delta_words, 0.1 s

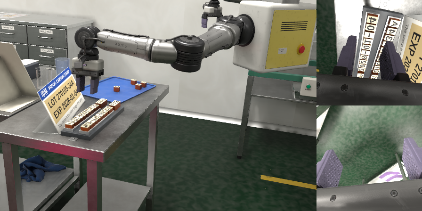R 319 272 2098, 0 100 0, 86 0 51, 94. L -223 386 1178, -3 100 -7, -96 -1 29, 38. Base. Camera 572, 2 35 94, 100 -5 0

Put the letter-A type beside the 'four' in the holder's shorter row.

R right 0 L right 7 up 6 near 1 tipaway 4 tipright 2 B500500500
